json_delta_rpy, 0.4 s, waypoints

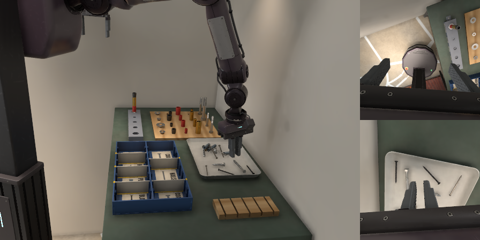R 194 -652 84, 5 -10 -99, -61 78 -11, 13. L 510 35 396, 0 0 -100, 0 -100 0, 110. Base. Camera -765 -666 571, 90 20 -37, 24 -97 6

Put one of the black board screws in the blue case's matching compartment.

{"right": {"position": {"x": 42.5, "y": -54.1, "z": 0.0}, "rotation": {"roll": -0.1, "pitch": -2.0, "yaw": -14.2}}, "left": {"position": {"x": -0.1, "y": 0.5, "z": 0.1}}, "base": {"forward": 0.0, "left": 0.1, "turn_left": 0.0}}
